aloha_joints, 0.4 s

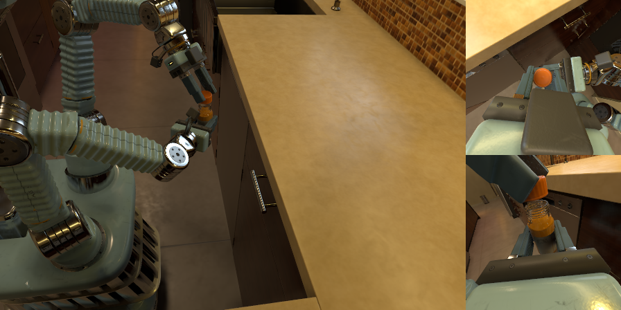R joints 63 -15 70 131 100 54 54, 442 2 848, 47 87 -14, 88 -48 0, 42. L joints -27 2 14 92 -14 60 -3, 440 -1 932, 47 -45 -76, -69 -73 0, 38. Torso joints 243. Camera 345 -772 1441, 17 71 -68, 98 -17 7
[-0.480, 0.032, 0.252, 1.598, -0.238, 1.043, -0.049, 0.41, 1.105, -0.265, 1.229, 2.293, 1.740, 0.940, 0.934, 0.45, 0.243]

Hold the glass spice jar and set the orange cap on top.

[-0.478, 0.034, 0.251, 1.619, -0.240, 1.020, -0.046, 0.00, 1.105, -0.265, 1.228, 2.293, 1.741, 0.941, 0.934, 0.35, 0.243]
